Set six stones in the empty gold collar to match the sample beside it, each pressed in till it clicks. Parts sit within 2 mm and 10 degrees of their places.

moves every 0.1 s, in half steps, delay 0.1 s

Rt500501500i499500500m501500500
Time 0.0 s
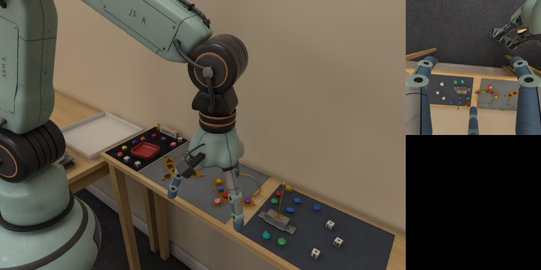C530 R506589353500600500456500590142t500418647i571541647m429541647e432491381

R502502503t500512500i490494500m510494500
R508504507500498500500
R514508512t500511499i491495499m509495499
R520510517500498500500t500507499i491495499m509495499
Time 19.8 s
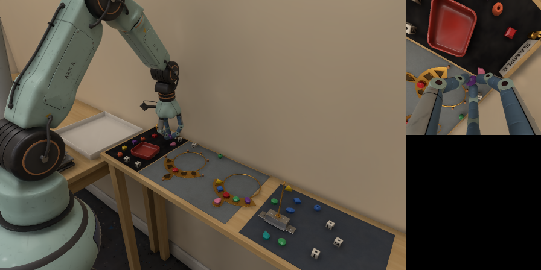C530 R471633482501600502560498580014t500483646i512507646m488507646e440508429

R552500416500518500500
R556502414500518500500t500509496i492494495m510494494
R556504414497518500500t500507497i494495497m507495496
R554510418497518500500t500508496i493494496m508494495
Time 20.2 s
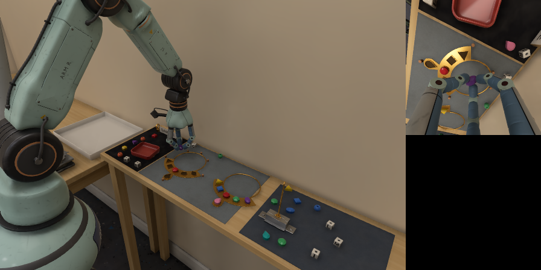C530 R483633463501600502570498571014t500483646i512507646m488507646e444505419

R547518425498518501500t500509495i492494495m509493494
R537530443498518501500t500508496i493494496m508494495
R524538462497516500500t500507497i494495496m507495496
R513534480497514500500
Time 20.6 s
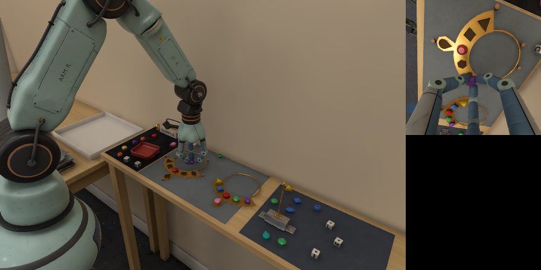C530 R493637447500600501580500561014t500483646i512507646m489507646e450506414

R504526495499510498500
R500512500500506500500
R500504500500502500500
R500500500
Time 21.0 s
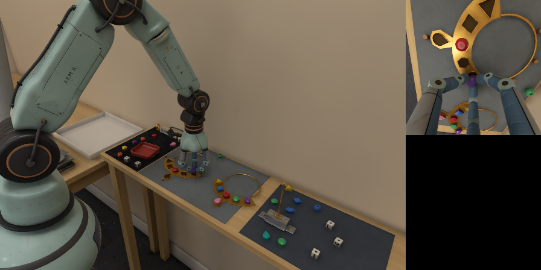C530 R494642444500600500584500554014t500483646i513507645m489507646e454509415

hold
hold
hold
Ri494495497m506494497
hold
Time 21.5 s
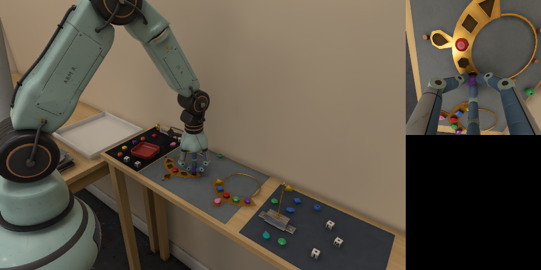C530 R494642444500600500584500554014t500483646i513507645m489507646e454509415

hold
R498504501496500501500
R500508503493502500500
R500510503494502499500
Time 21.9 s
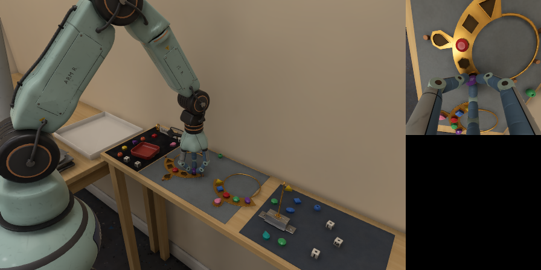C530 R494643444500600498584501554014t500482646i512507646m488506646e454509415

R498508501497500500500
R500508500
R500508500
R500506500
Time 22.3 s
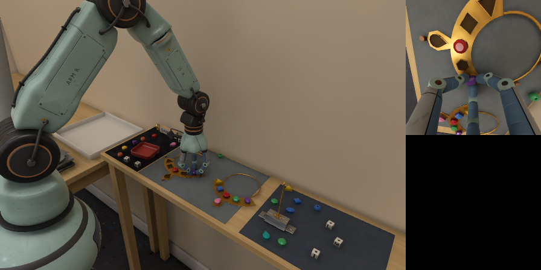C530 R494644444500600496584502554014t500482646i512507646m488506646e455510417

Rt500509496m507494495
Rt500510496i493494496m509493495
Rt500511495i491493495m510492494
Rm510492494
hold
Rt500508496i493494496m508494495
Rt500503499i498498499m503498499
Rt500499500i501501500m499501500
Rt500497500i503502500m497502500
Rt500497500
hold
R500500500
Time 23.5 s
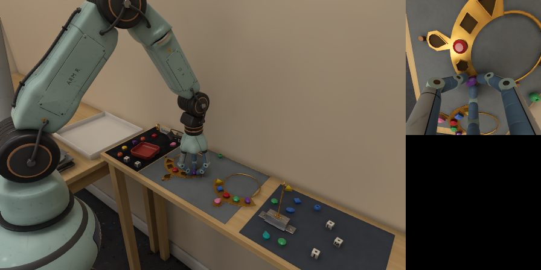C530 R494645444500600496584502554018t500480646i514508645m487508646e455511417

R500492500i502501501
R500484500t500503501i499499502m502499501
R498480497504500499500
R498480494507500500500t500504500i497498500m503498500
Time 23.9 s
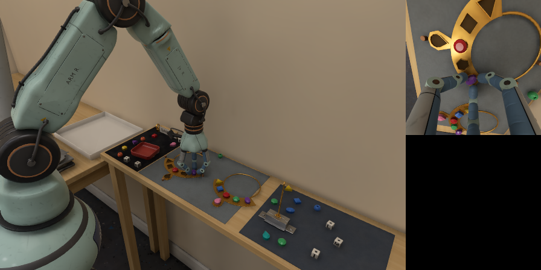C530 R494643444500600496584502554020t500480646i515509646m486508646e454510417

R498486494506500501500t500505500i495497500m504498500
R496492495t500505500i495497500m504498500
Rt500505500i495498500m504498500
Rt500505500i495497500m504497500
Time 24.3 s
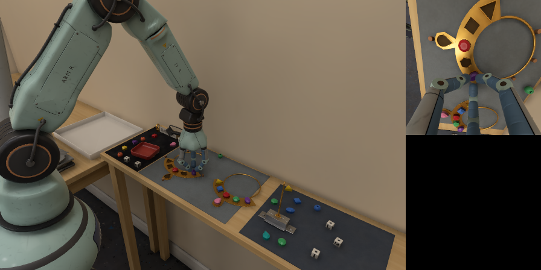C530 R493640443500600500584500554010t500486647i511506647m490506647e452507414

Rt500505500i495497500m504497500
Rt500505500i495497500m504497500
Rt500505500m504498500
R500502500t500506497i491495495m509496495
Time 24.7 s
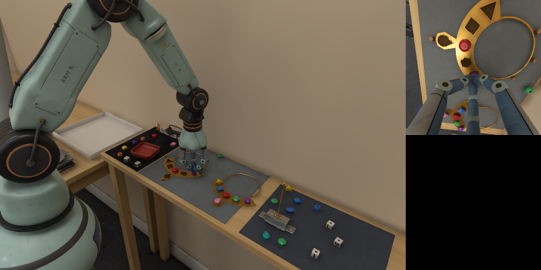C530 R493640443500600500584500554000t500491647i507504648m493504647e452507414

Rt500505497i492496495m508496496
R500504500t500505497i493496496
R500506500i493496496
R500510500
